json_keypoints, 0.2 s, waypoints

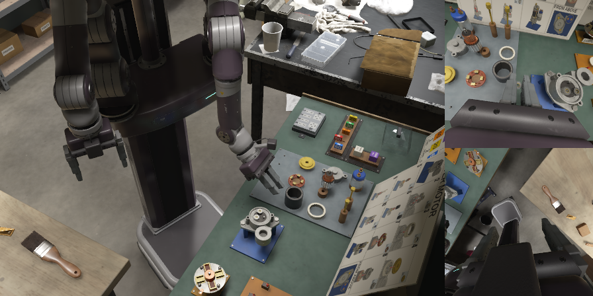R 283 -332 355, 0 0 -100, -26 -97 0, 94. L 437 90 93, 66 24 -71, 34 -94 0, 14. Base. Camera 1002 -486 1119, -56 39 -73, 60 80 -4
{"right": {"points": [283.2, -332.0, 474.6, 297.7, -277.2, 354.4, 267.9, -387.2, 354.7]}, "left": {"points": [356.8, 61.3, 178.3, 442.4, 74.3, 93.4, 430.7, 106.4, 93.5]}, "base": [0.0, 0.0, 0.000]}

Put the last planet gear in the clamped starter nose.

{"right": {"points": [284.2, -331.9, 474.1, 298.7, -277.0, 354.0, 268.9, -387.1, 354.2]}, "left": {"points": [397.5, -18.4, 219.0, 481.8, -3.8, 133.5, 471.4, 24.5, 133.4]}, "base": [0.5, -0.2, -0.001]}
